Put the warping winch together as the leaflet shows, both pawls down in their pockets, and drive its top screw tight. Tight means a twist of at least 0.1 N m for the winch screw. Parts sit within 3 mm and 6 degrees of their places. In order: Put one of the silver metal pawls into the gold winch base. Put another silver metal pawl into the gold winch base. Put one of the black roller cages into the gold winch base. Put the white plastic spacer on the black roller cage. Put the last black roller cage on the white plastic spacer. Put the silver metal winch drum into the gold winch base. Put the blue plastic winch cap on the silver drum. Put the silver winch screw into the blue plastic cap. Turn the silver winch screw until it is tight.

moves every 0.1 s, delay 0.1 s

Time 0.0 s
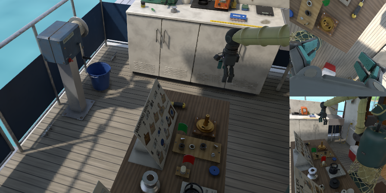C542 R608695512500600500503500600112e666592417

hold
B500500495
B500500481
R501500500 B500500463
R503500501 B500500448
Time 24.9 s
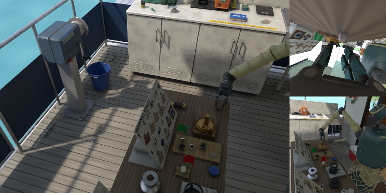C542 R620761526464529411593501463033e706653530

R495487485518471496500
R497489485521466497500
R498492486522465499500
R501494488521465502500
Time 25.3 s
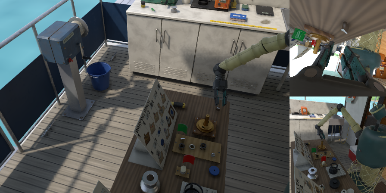C542 R619756521504554416600501505033e686639518

R503495490521465505500
R505496493520465508500e487472470
R506497495518466510500
R505496494515465511500
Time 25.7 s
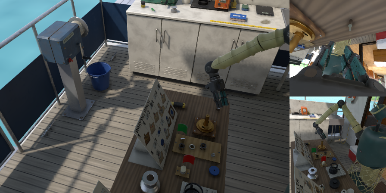C542 R620754516532575442587500548033e679630507

R503496493512462512500
R503498495509460512500e512483483
R504502500507458512500e517488490
R504504504505458512500e523492498
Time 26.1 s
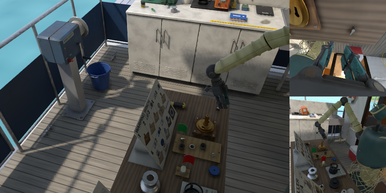C542 R622754514540590481541501591033e684619497

R502505505503458512500e529497505
R500505507501458513500e535503511
R499507508499458513500e541510518
R497507508496458513500e545517526
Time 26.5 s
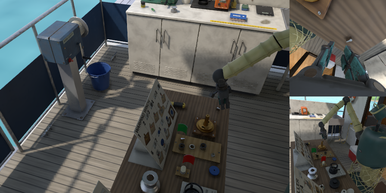C542 R623756517529596503487500599033e694619499

R494507508495458512500e546526532
R492507507493458510500e545536536
R490509506492459509500e541545539
R490510504493467507500e530541532
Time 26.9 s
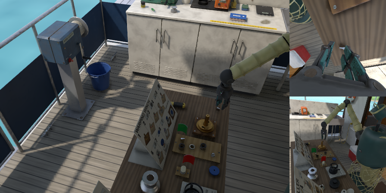C542 R621759520508599507431501572033e713630513

R494511501496481504500
R497510499498492501500
R498505498
R499502498
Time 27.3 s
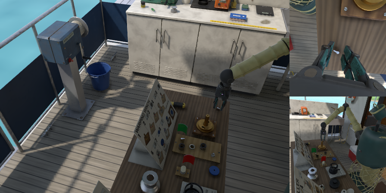C542 R618764521500600500411500545033e720643523

hold
hold
hold
hold
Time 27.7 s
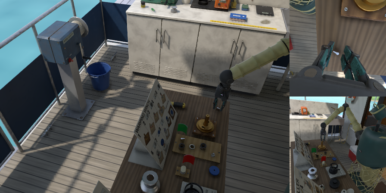C542 R618764521500600500411500545033e720643523

hold
hold
hold
hold
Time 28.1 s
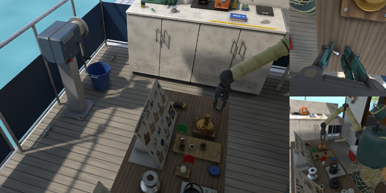C542 R618764521500600500411500545033e720643523

R500499499
R500498498
R500497497
hold
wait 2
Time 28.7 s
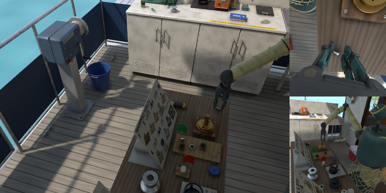C542 R618763520500600500411500545033e720642522

R498507501500513500500
R498513502500524500500e484492496
R498516502500519500500
R500515501500508500500
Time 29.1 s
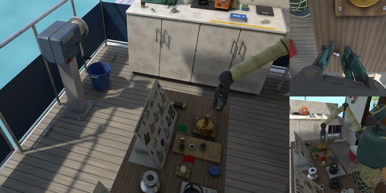C542 R617766521500600500420500560033e716640521

R501510500
R500503500500500501467
hold
R500499499500500500500
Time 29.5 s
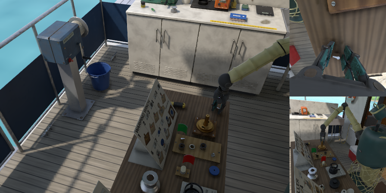C542 R617771521500600500425500566031e713641522

hold
hold
R500499500
hold
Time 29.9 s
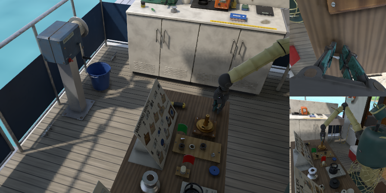C542 R617770521500600500425500566021e713640522

hold
hold
R500489500
R500479499
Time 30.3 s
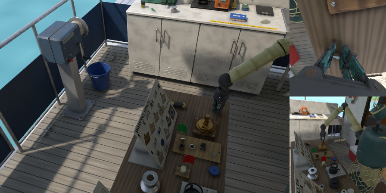C542 R617770521500600500425500566021e713641522

R499475498e511493494
R498476496e509494495
R490471488e502489491
R482465477e493484487
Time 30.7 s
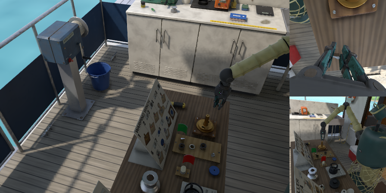C542 R616760520500600500425500566021e718638519

R473464464500499500500e482481484
R467468455e474480483
R464472452500499500500e468481481
R463475452e466482481
